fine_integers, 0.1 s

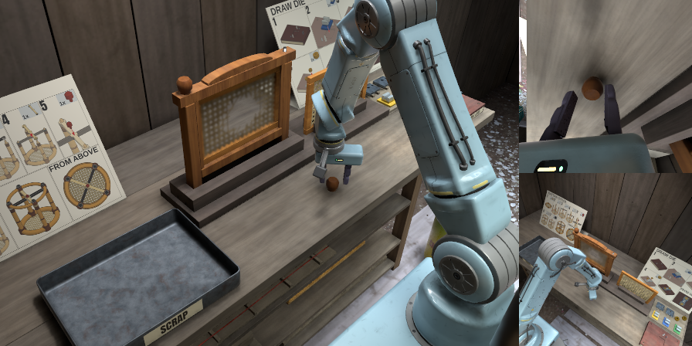R 471 -110 34, 0 0 -100, 73 69 0, 43. Base. Camera -98 618 779, 58 -52 -63, -67 -74 0
47144,-11019,3441,-12450,-28823,-18,4306,0,0,0

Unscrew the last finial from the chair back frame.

47624,-9296,8241,-15275,-27431,-21,4306,-8,-7,0
